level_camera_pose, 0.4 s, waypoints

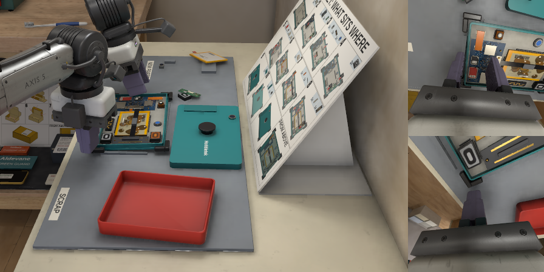R -199 472 724, 0 100 0, 97 0 -24, 0. L -138 466 946, 29 96 0, -1 0 -100, 39. Base. Camera 518, 1 53 85, 100 -1 0
R450618431500600500597500476000 L466616486529596500499500400039 B500500500

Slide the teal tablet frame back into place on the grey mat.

R449623455499600500600501499000
